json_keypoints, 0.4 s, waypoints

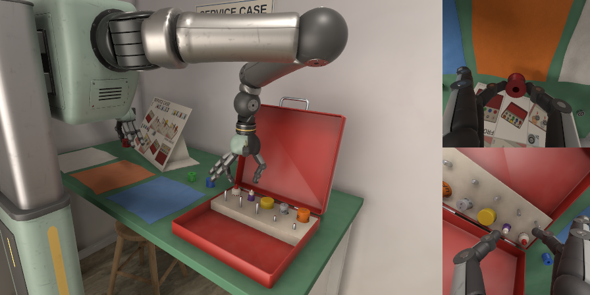R 360 -322 124, 0 -1 -100, -62 78 -1, 54, tips 0 -37 145, 23 98 133, 0 35 147, -23 102 129. L 329 260 137, 0 0 -100, 0 100 0, 27, tips 0 23 144, 23 -84 143, 0 -22 146, -23 -84 143. Base. Camera -306 -745 481, 75 58 -31, 62 -79 2
{"right": {"points": [359.5, -320.4, 243.6, 382.7, -350.9, 123.9, 336.3, -292.8, 123.3], "thumb": [0.0, -36.9, 145.0], "index": [23.0, 97.7, 133.4], "middle": [0.0, 35.2, 146.6], "ring": [-23.0, 102.2, 129.4]}, "left": {"points": [329.9, 260.4, 256.9, 329.4, 284.0, 136.9, 329.4, 236.7, 136.9], "thumb": [0.0, 23.2, 144.2], "index": [23.0, -84.2, 143.0], "middle": [0.0, -21.8, 145.7], "ring": [-23.0, -84.2, 143.0]}, "base": [0.0, 0.0, 0.000]}

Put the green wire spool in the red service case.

{"right": {"points": [360.8, -170.6, 234.3, 385.3, -198.6, 114.2, 335.8, -142.6, 114.3], "thumb": [0.0, -37.3, 145.1], "index": [23.0, 101.7, 129.5], "middle": [0.0, 35.6, 146.7], "ring": [-23.0, 102.4, 129.3]}, "left": {"points": [329.7, 261.3, 256.7, 329.1, 277.6, 136.7, 329.1, 244.8, 136.7], "thumb": [0.0, 16.2, 141.9], "index": [23.0, -88.8, 139.8], "middle": [0.0, -10.8, 142.2], "ring": [-23.0, -88.8, 139.8]}, "base": [0.0, -0.1, 0.000]}
